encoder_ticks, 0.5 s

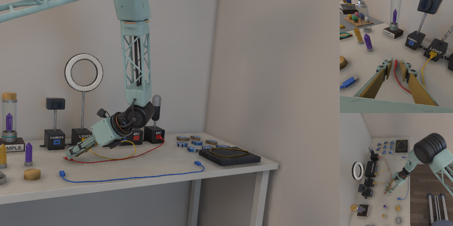R joints -40 66 99 84 55 19, 470 726 40, -46 67 -58, 82 57 0, 32. Torso joints 225. Base. Camera 122 -573 447, 50 85 -17, 87 -49 8
1594,2797,3174,3009,2671,2260,32,225,0,0,2048

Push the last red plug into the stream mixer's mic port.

1580,2811,3166,3031,2665,2254,32,225,0,0,2048
